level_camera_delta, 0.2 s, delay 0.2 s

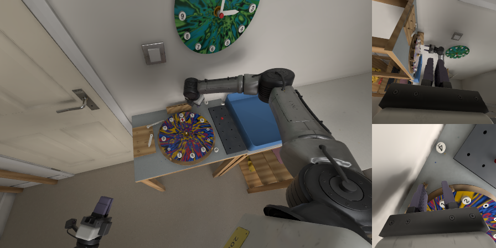R 58 616 509, 19 94 29, 83 0 -56, 34. L -296 574 8, 21 -2 98, 0 -100 -2, 8. Base. Head -43 59. Camera 692, 0 86 51, 100 0 0

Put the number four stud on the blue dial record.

R558503539507438497500 L500500500500500500501 B500500500 E500500
